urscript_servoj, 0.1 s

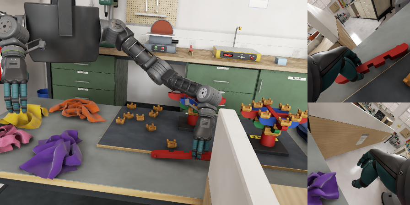R joints 98 47 -95 104 -117 71 -117, 602 -169 248, 0 0 -100, 100 0 0, 53, tips 14 13 124, 21 81 126, 4 81 125, -12 82 122. L joints 49 34 -25 49 66 -64 -46, 695 402 47, 2 0 -100, -82 57 -1, 22, tips 15 -28 124, 24 -64 126, 7 -65 125, -10 -40 63. Torso joints 338. Base. Camera 1426 -105 549, -86 37 -34, 37 93 7
servoj([1.7062, 0.8172, -1.6509, 1.8225, -2.0423, 1.2357, -2.0410]) # right
rq_move(113) # right
set_thumb([0.014, 0.013, 0.124]) # right
set_index([0.021, 0.081, 0.126]) # right
set_middle([0.004, 0.081, 0.125]) # right
set_ring([-0.012, 0.082, 0.122]) # right
servoj([0.8506, 0.5887, -0.4284, 0.8562, 1.1553, -1.1223, -0.8111]) # left
rq_move(197) # left
set_thumb([0.015, -0.028, 0.124]) # left
set_index([0.024, -0.064, 0.126]) # left
set_middle([0.007, -0.065, 0.125]) # left
set_ring([-0.010, -0.040, 0.063]) # left
set_torso([0.338])
set_base([0.000, 0.000, 0.0000])

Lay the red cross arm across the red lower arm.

rq_move(112) # right
set_thumb([0.015, 0.012, 0.124]) # right
servoj([0.8161, 0.6469, -0.4253, 1.0814, 1.1283, -1.2077, -0.6408]) # left
rq_move(236) # left
set_thumb([0.016, -0.039, 0.121]) # left
set_index([0.023, -0.058, 0.124]) # left
set_middle([0.006, -0.061, 0.123]) # left
set_ring([-0.010, -0.040, 0.060]) # left
set_base([0.000, 0.000, -0.0001])
